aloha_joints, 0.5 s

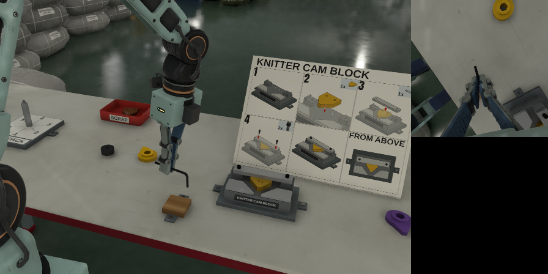R joints 3 21 -23 116 20 51 -106, 417 -126 90, 0 15 -99, 92 -38 -6, 3. Torso joints 286. Base. Camera -229 -340 530, 86 17 -48, 21 -98 3
[0.058, 0.358, -0.408, 2.018, 0.352, 0.893, -1.855, 0.02, 0.286, 0.000, 0.000, 0.000]

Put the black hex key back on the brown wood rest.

[0.153, 0.397, -0.311, 2.050, 0.395, 0.822, -2.211, 0.00, 0.286, 0.000, 0.000, 0.000]
